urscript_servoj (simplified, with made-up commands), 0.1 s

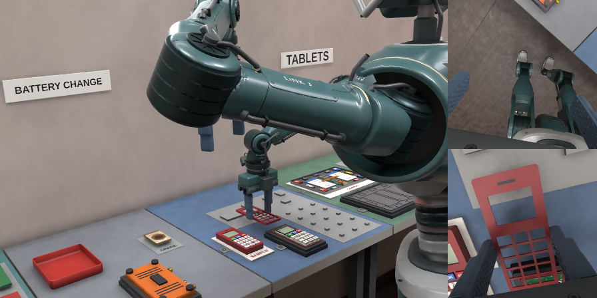R joints 75 48 -101 94 -102 68 -105, 462 -254 872, 1 0 -100, -44 -90 0, 58. L joints 117 55 -86 123 118 -103 72, 327 202 1211, -1 -1 -100, 0 -100 1, 110. Torso joints 478. Base. Camera -45 920 1401, 45 -86 -26, -89 -45 -4
right: servoj([1.3135, 0.8464, -1.7693, 1.6354, -1.7858, 1.1933, -1.8389])
right: rq_move(120)
left: servoj([2.0442, 0.9670, -1.4995, 2.1517, 2.0660, -1.7935, 1.2513])
left: rq_move(0)
set_torso([0.478])
set_base([0.000, 0.000, 0.0000])

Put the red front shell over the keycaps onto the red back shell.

right: servoj([1.2923, 0.9014, -1.7914, 1.8401, -1.8714, 1.2030, -1.6730])
right: rq_move(129)
